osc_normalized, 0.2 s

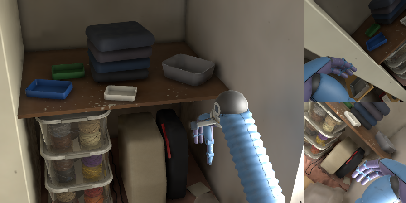R 287 -687 13, 4 3 -100, 100 -3 4, 90, tips 15 -12 143, 23 93 142, 6 93 142, -10 94 137. L 436 -49 267, 0 0 -100, -100 0 0, 116, tips 15 27 139, 23 -111 142, 6 -111 142, -10 -112 137. Camera -666 -278 718, 86 -22 -47, -24 -97 2

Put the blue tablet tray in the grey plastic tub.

[0.235, 0.229, 0.029, 0.040, -0.038, -0.028, -0.22, 0.000, 0.050, 0.005, 0.000, -0.039, 0.000, 0.000, -0.045, 0.000, 0.000, -0.045, 0.000, 0.004, 0.000, -0.001, 0.000, 0.000, 0.000, -1.00, 0.000, 0.000, 0.000, 0.000, 0.000, 0.000, 0.000, 0.000, 0.000, 0.000, 0.000, 0.000]
